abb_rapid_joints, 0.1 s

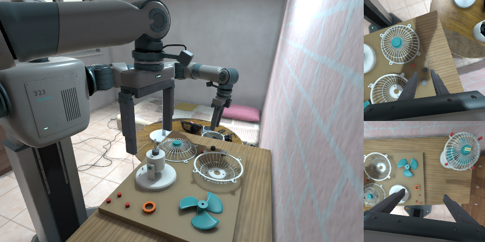R joints 116 18 -92 86 -66 97 -110, 597 -36 363, 0 0 -100, 0 -100 0, 128. L joints 92 66 -87 92 94 -102 26, 555 505 165, -15 0 -99, 0 100 0, 42. Torso joints 674. Base. Camera 889 -386 611, -46 78 -41, 85 52 3
T_ROB_R: MoveAbsJ [115.8,17.8,-92.4,86.3,-65.9,96.8,-110.5], vmax, fine, tool0;
T_ROB_R: g_MoveTo 128.0;
T_ROB_L: MoveAbsJ [91.7,66.2,-87.0,91.8,94.4,-102.2,26.2], vmax, fine, tool0;
T_ROB_L: g_MoveTo 42.0;
Set_torso [674.4];
Set_base [0.0,0.0,0.0];

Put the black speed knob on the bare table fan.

T_ROB_R: MoveAbsJ [115.9,17.8,-92.4,86.4,-65.8,96.8,-110.4], vmax, fine, tool0;
T_ROB_L: MoveAbsJ [86.1,63.6,-88.6,87.0,92.6,-98.2,23.7], vmax, fine, tool0;
Set_base [-0.1,-0.1,0.0];
